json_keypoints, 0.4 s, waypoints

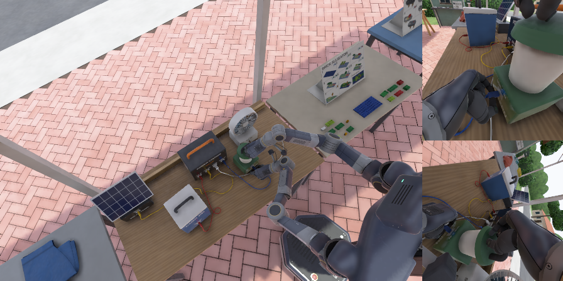R 661 14 209, 45 -5 -89, 10 100 -1, 0, tips 14 35 124, 16 58 125, 7 43 74, -10 40 66, -21 39 60. L 626 18 34, 62 -7 -78, -13 -99 -2, 1, tips 15 -34 106, 18 -56 109, 7 -45 63, -11 -43 56, -22 -41 51. Base. Camera 308 483 1426, 42 -27 -87, -71 -69 -13
{"right": {"points": [607.5, 19.3, 316.4, 660.1, 3.4, 209.3, 662.0, 23.6, 209.2], "thumb": [14.2, 35.4, 124.2], "index": [15.9, 58.3, 125.3], "middle": [6.7, 43.1, 73.9], "ring": [-9.8, 40.0, 65.8], "little": [-21.2, 39.4, 59.7]}, "left": {"points": [551.5, 26.1, 128.0, 624.7, 7.1, 34.2, 627.6, 28.3, 34.6], "thumb": [14.9, -34.0, 106.4], "index": [18.5, -55.6, 108.7], "middle": [6.5, -45.2, 63.3], "ring": [-10.5, -43.1, 56.2], "little": [-21.9, -41.4, 51.2]}, "base": [0.0, 0.0, 0.000]}

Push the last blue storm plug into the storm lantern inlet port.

{"right": {"points": [610.6, 19.0, 307.6, 662.2, 3.3, 199.9, 664.2, 23.7, 199.8], "thumb": [19.2, 36.4, 125.2], "index": [14.9, 58.3, 126.3], "middle": [6.6, 42.5, 73.5], "ring": [-9.9, 40.1, 66.0], "little": [-20.9, 39.4, 59.7]}, "left": {"points": [557.9, 24.8, 130.4, 631.3, 6.3, 36.7, 634.0, 26.1, 37.1], "thumb": [20.3, -56.0, 91.7], "index": [24.5, -30.4, 89.7], "middle": [6.6, -44.7, 62.8], "ring": [-10.7, -43.4, 56.1], "little": [-21.5, -41.4, 51.2]}, "base": [-0.1, -0.1, 0.000]}
